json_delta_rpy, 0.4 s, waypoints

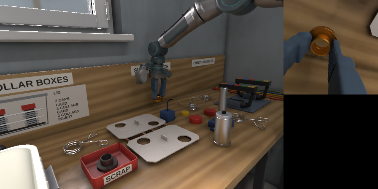R 787 -195 861, 10 -3 -99, 33 95 1, 36. Camera 360 553 1099, 55 -80 -25, -83 -56 -4

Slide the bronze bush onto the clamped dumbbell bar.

{"arm": {"position": {"x": -104.3, "y": 13.8, "z": 94.2}, "rotation": {"roll": -0.1, "pitch": 0.5, "yaw": -27.2}, "grip": 0.02}}
